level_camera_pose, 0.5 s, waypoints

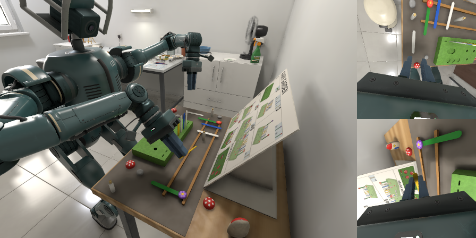R 10 344 358, 64 70 -31, -65 71 28, 11. L 64 301 756, -1 96 -27, -54 -24 -81, 24. Base. Camera 432, 0 54 84, 100 0 0
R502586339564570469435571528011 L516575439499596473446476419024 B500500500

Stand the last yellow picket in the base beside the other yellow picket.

R501582355577551462437561452000
